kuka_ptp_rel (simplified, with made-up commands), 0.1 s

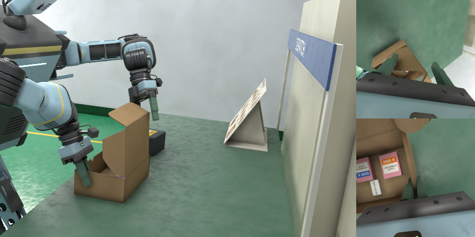R joints 121 23 -118 124 -127 71 -75, 435 -68 50, 42 5 -90, 12 -99 0, 9. L joints 128 53 -99 122 80 -66 130, 500 178 196, 38 -24 -89, 75 -48 45, 88. Torso joints 418. Base. Camera 1067 -1090 552, -33 91 -24, 93 36 9

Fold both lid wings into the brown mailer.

R: GRIP(40.0)
L: PTP_REL {A1 0.36, A2 0.62, A3 0.33, A4 0.00, A5 0.73, A6 -0.35, A7 -0.77}
L: GRIP(87.6)
